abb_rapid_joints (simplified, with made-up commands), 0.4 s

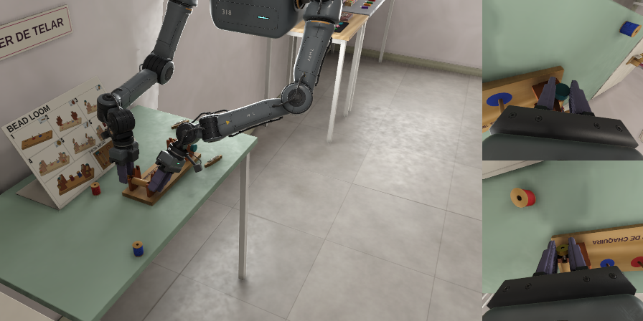R joints 21 11 -5 70 -67 -77 -22, 517 -237 60, 9 0 -100, -100 0 -9, 24. L joints 33 5 -76 68 -2 -46 -11, 516 -120 58, 58 -30 -76, 80 1 60, 29. Torso joints 702. Base. Camera 1431 608 952, -75 -34 -57, -43 90 1
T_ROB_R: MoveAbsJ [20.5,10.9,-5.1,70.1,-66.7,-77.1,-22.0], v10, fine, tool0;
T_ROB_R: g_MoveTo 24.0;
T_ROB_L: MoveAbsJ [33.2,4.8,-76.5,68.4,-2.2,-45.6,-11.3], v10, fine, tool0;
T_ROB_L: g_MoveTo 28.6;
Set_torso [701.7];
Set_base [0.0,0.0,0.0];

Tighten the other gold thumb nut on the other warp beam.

T_ROB_R: MoveAbsJ [40.9,3.3,6.7,31.7,-61.0,-94.8,-35.5], v400, fine, tool0;
T_ROB_R: g_MoveTo 0.0;
T_ROB_L: MoveAbsJ [35.2,2.9,-99.0,62.0,32.3,-38.7,-19.6], v300, fine, tool0;
T_ROB_L: g_MoveTo 0.6;
Set_base [-0.2,0.0,0.0];
